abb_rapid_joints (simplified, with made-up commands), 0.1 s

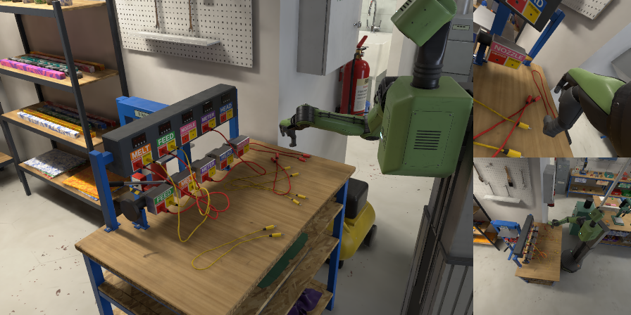R joints -2 49 123 -103 69, 418 -456 140, 3 -25 -97, 49 -84 23, 37, tips 15 11 114, 15 83 114, 6 43 74, -10 40 66. Torso joints 793. Base. Camera 341 1029 855, 17 -87 -47, -98 -18 -3
MoveAbsJ [-2.4,48.7,123.2,-103.0,68.5], v10, fine, tool0;
g_MoveTo 37.1;
Set_thumb [14.5,11.2,113.6];
Set_index [14.7,83.3,114.4];
Set_middle [6.4,43.4,74.4];
Set_ring [-9.9,40.2,66.1];
Set_torso [792.6];
Set_base [0.0,0.0,0.0];

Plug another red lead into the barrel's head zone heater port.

MoveAbsJ [-2.5,48.7,123.3,-103.0,68.6], v400, fine, tool0;
Set_thumb [15.2,10.8,113.1];
Set_index [14.7,83.3,114.5];
Set_middle [6.1,43.6,74.7];
Set_ring [-9.9,40.4,65.3];
Set_base [0.0,0.0,5.8];
